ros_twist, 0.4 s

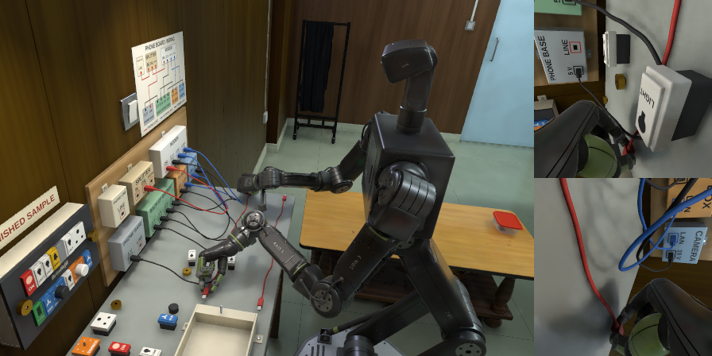R 504 -327 18, -1 -74 -68, 100 0 -1, 3, tips 15 33 124, 16 58 125, 6 43 70, -10 40 62, -21 39 56. L 507 223 20, 0 75 -66, -100 0 -1, 1, tips 15 -35 125, 16 -58 126, 6 -44 69, -10 -40 61, -21 -40 55. Base. Camera 241 997 794, 13 -88 -46, -98 -17 5

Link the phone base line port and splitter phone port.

right_twist: {linear: {x: 0.000, y: 0.006, z: 0.042}, angular: {x: 0.00, y: 0.00, z: 0.00}}
right_gripper: {position: 0.000}
right_thumb: {thumb_x: 0.000, thumb_y: 0.000, thumb_z: 0.000}
right_index: {index_x: 0.000, index_y: 0.000, index_z: 0.000}
right_middle: {middle_x: 0.000, middle_y: 0.001, middle_z: -0.009}
right_ring: {ring_x: 0.000, ring_y: 0.000, ring_z: -0.004}
right_little: {little_x: -0.001, little_y: 0.003, little_z: -0.006}
left_twist: {linear: {x: -0.002, y: -0.004, z: 0.041}, angular: {x: 0.00, y: 0.00, z: 0.00}}
left_gripper: {position: 0.000}
left_thumb: {thumb_x: 0.000, thumb_y: 0.000, thumb_z: 0.000}
left_index: {index_x: 0.000, index_y: 0.000, index_z: 0.000}
left_middle: {middle_x: 0.000, middle_y: 0.000, middle_z: -0.008}
left_ring: {ring_x: 0.000, ring_y: -0.002, ring_z: -0.005}
left_little: {little_x: -0.001, little_y: -0.003, little_z: -0.006}
cmd_vel: {linear: {x: 0.000, y: 0.000}, angular: {z: 0.000}}
